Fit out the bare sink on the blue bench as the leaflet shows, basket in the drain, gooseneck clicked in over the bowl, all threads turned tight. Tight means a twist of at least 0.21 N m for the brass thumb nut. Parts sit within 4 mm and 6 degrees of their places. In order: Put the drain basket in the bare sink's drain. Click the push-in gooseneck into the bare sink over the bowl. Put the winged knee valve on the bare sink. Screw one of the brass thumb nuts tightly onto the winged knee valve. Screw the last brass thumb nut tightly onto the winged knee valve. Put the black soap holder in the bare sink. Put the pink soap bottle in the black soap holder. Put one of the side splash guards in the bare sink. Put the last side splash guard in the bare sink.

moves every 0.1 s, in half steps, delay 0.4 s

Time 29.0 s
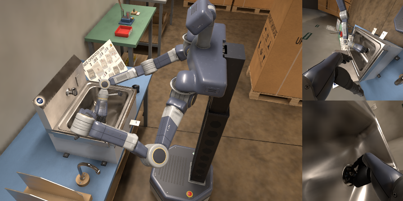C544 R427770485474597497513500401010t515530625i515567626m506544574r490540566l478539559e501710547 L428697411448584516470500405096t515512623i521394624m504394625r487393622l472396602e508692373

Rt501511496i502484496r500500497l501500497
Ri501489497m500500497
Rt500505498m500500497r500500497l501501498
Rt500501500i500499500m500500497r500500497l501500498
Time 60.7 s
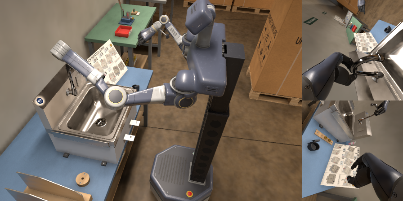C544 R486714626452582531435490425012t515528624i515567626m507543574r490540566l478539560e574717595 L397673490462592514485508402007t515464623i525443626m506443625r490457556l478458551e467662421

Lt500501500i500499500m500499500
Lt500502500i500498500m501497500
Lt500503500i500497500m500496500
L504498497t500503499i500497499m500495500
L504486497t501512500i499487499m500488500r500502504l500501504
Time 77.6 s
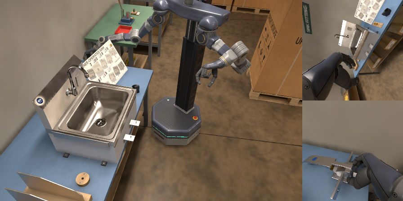C544 R364789674487581443403500523027t515524624i523567626m506567625r490540563l479539557e472732690 L574689480476582448595510471037t515479624i524427625m506427625r490459566l478461560e643700541

R500496500t504532489i498483495m499485494l500501498
R500494500t503531489i498484495r500501498l500501498
Rt503529491i498485496m499487495r500501498
Rl500501499
Rr499501499
hold
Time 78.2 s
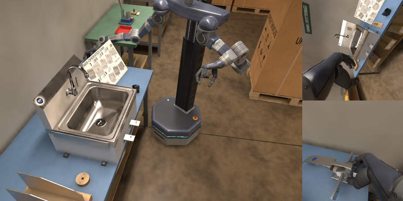C544 R364789674487581443403500523028t515524624i524567626m506567625r490540558l479540553e472732690 L574689480476582448595510471037t515479624i524427625m506427625r490459566l478461560e643700541

R502490501503500499500
R501480498510500498500r500502499
R500468496514500498500t504532488i498483494m500484493
R500454496512500499500t505536486i498481493m500483492
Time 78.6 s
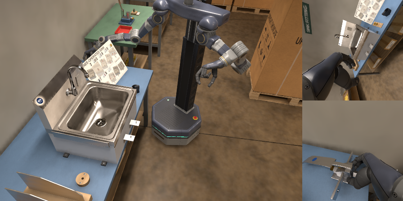C544 R363789674487581443403500523028t514524624i523567626m505567625r490542556l478541551e472732690 L574689481476582448595510471037t515479624i524427625m506427625r490459566l478461560e643700541

R500446496507500499500t506539483i498479492m500481491
R500442496t506539484m500481492e499492515
R500438496m499482492
R501440494500500500500
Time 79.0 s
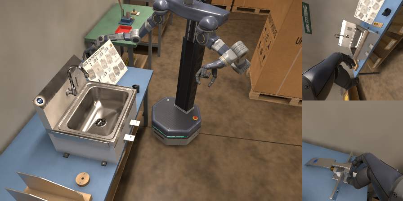C544 R363785673488586450403500523028t514524624i523567626m506567625r490543556l478541551e472733691 L574689481476582448595510471037t515479624i524427625m506427625r490459566l478461560e643700541

R501444489504500500500
R500444487510498498500
R499444484515498496500
R498446481522500495500
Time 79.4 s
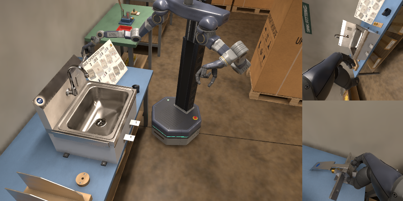C544 R363773672489587452403500523027t514524624i524566626m506567625r490543555l478541551e473732693 L574688481476582448595510471037t515479624i524427625m506427625r490459566l478461560e643700541

R497448479525500494500
R496446476528500493500
R497446474532500493500
R496448471535500492500
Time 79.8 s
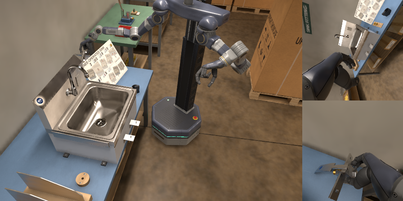C544 R362763669491592461403500523027t514524624i524566626m505567625r490543555l478541551e470729694 L574688481476582448595510471037t515479624i524427625m506427625r490459566l478461560e643700541

R495452469535500492500e455446474
R496452467533498492500
R497452470533500492500
R496450471535500492500
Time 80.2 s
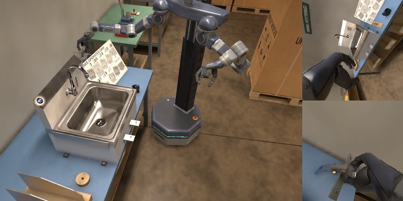C544 R361753664496599484403500523027t514524625i524566626m505566625r490543555l478541551e463722691 L574688481476582448595510471037t515479624i524427625m506427625r490459566l478461560e643700541

R498450477535498492500
R499450484537500493500
R501456489534500494500t505540483m500483493
R503464493532500493500
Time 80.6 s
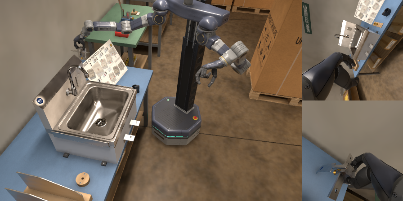C544 R359744658503599511403501523027t515524625i524566626m505566625r490543555l478541551e453710684 L574688481476582448595510471037t515479624i524427625m506427625r490459566l478461560e643700541

R504472497525500494500
R504478497520500496500
R503484499512500497500
Rt502539483m500484493
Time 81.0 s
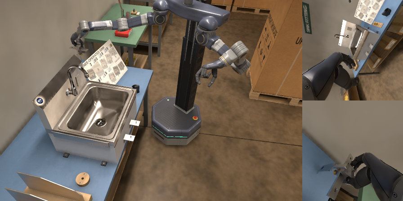C544 R359735655509592537403500523027t517524625i524566626m505566625r490543555l478541551e448699672 L574689480476582448595510471037t515479624i524427625m506427625r490459566l478461560e643700541

hold
R504494500
hold
hold
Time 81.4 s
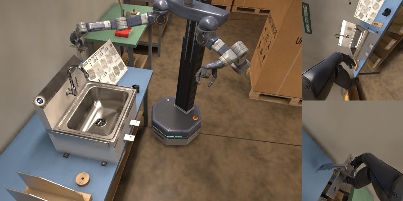C544 R359732655512586549403500523027t518524625i524567626m506566625r490543555l478541551e447694664 L574689480476582448595510471037t515479624i524427625m506427625r490459566l478461560e643700541

Rt501539483
R507494499
hold
hold
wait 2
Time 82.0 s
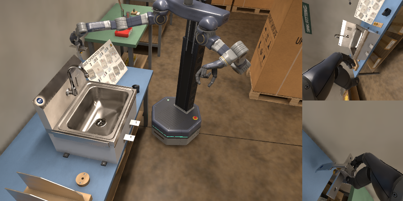C544 R359732655512587549403500523027t517524624i524567626m506566625r490543555l478541551e447694664 L574689481476582448595510471037t515479624i524427625m506427625r490459566l478461560e643700541

R508474493500494500500
R510456485500490500500
R511438477499486502500t501539484
R515426469499482502500
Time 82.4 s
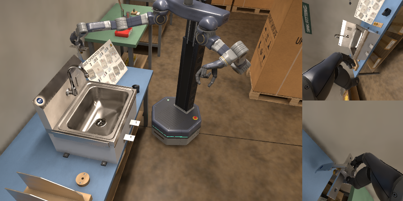C544 R359733655512587549403500523027t517524624i524567626m506566625r490543555l478541551e447694665 L574688481476582448595510471037t515479624i524427625m506427625r490459566l478461560e643700541

R517412464500478500500
R520402459500476500500e493458497
R522398455500474500500e495454496
R523398453500472500500e496454489
